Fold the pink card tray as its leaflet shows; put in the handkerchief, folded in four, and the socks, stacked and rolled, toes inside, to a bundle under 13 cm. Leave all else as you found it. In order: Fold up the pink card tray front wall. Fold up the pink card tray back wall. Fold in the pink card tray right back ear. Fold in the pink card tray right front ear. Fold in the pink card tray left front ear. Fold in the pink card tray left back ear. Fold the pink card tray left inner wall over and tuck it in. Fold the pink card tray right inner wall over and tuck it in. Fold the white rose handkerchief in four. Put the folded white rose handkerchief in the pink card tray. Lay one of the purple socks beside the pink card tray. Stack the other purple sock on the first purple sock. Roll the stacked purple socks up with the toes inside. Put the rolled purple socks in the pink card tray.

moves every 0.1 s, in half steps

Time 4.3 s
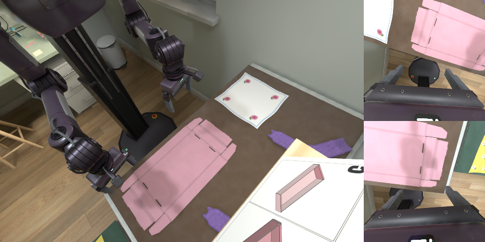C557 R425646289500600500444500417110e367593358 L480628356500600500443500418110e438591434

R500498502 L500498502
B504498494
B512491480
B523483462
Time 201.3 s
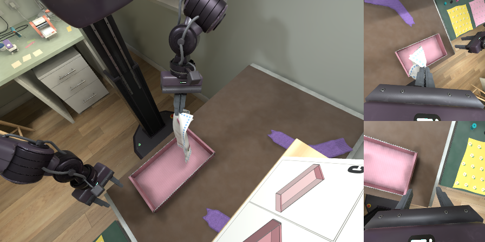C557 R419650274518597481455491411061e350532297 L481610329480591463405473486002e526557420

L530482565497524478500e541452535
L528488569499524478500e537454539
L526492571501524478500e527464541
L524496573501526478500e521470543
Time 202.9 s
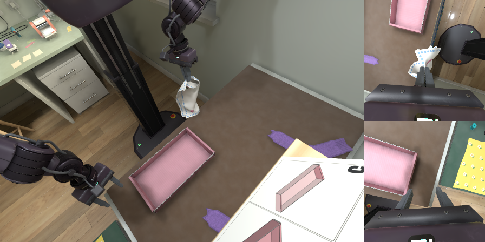C557 R419650274518597481455491411061e350532297 L487632384511598483425519563002e534547446

L489578524510516494500
L492572514506512496500
L494562508504510498500
L496548504502508500500
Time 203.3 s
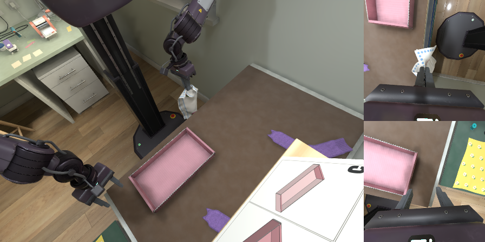C557 R419650274518597481455491411061e350532297 L485646386512598487431518570002e532552445

L498536502502504500500
L498520504
hold
hold
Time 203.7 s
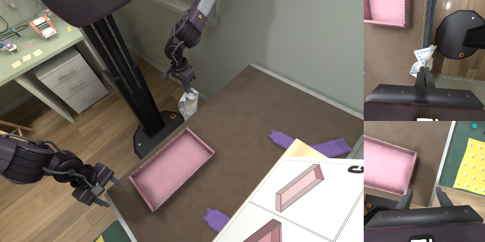C557 R419650274518597481455491411061e350532297 L485651386512599488432517571002e531554444

hold
hold
hold
hold
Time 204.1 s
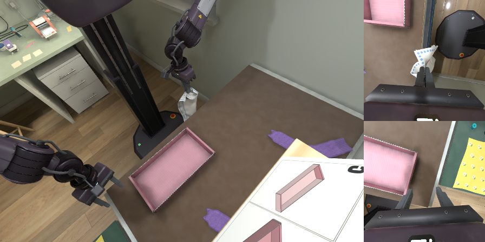C557 R419650274518597481455491411061e350532297 L485651386512599488432517571002e531554444

hold
hold
hold
hold
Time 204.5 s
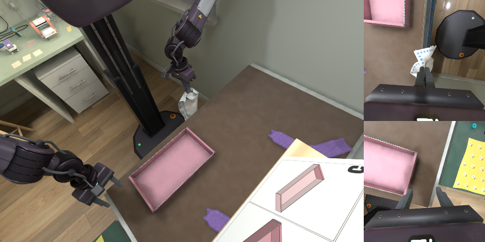C557 R419650274518597481455491411061e350532297 L485651386512599488432517571002e531554444

hold
hold
hold
hold
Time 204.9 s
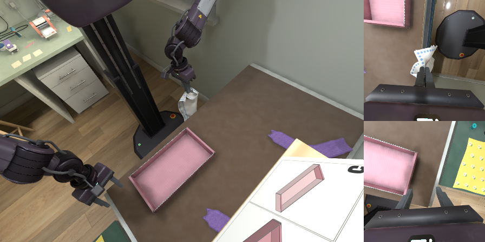C557 R419650274518597481455491411061e350532297 L485651386512599488432517571002e531554444

hold
hold
hold
hold
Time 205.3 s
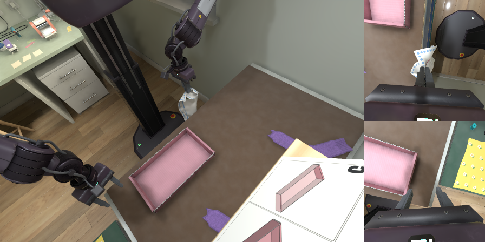C557 R419650274518597481455491411061e350532297 L485651386512599488432517571002e531554444

hold
hold
hold
hold
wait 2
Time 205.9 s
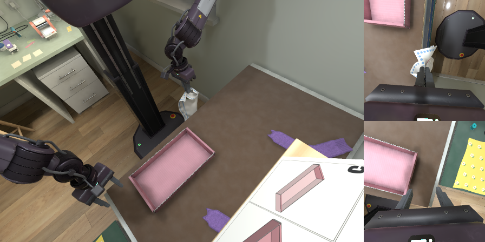C557 R419650274518597481455491411061e350532297 L485651386512599488432517571002e531554444

hold
hold
hold
hold
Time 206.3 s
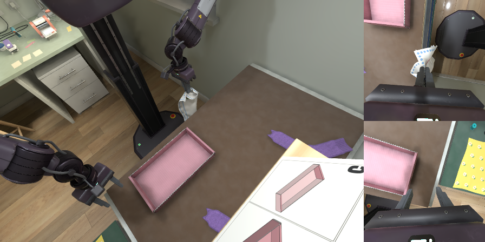C557 R419650274518597481455491411061e350532297 L485651386512599488432517571002e531554444

L500508502
L500520502
L502528500502502502500
L504534498502502504500
